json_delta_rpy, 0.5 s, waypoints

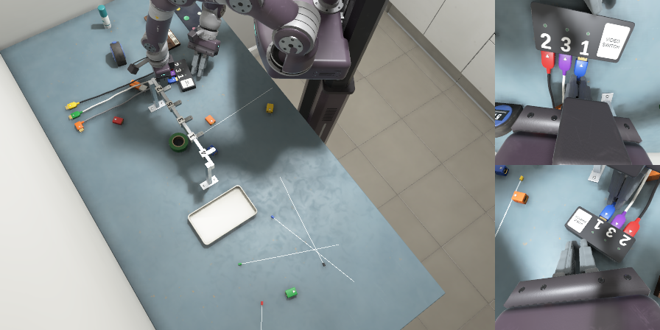R 334 28 21, 26 59 -76, 91 -41 -1, 14. L 450 69 17, 1 0 -100, -34 94 0, 6. Base. Camera 239 924 1292, -5 -39 -92, -100 2 5

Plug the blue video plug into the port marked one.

{"right": {"position": {"x": 5.4, "y": 2.1, "z": -1.8}, "rotation": {"roll": 0.1, "pitch": -0.2, "yaw": -0.1}}, "left": {"position": {"x": -8.3, "y": -2.1, "z": -0.4}, "rotation": {"roll": -0.1, "pitch": 0.6, "yaw": 0.0}, "grip": 0.00}, "base": {"forward": -0.3, "left": 0.1, "turn_left": 0.0}}
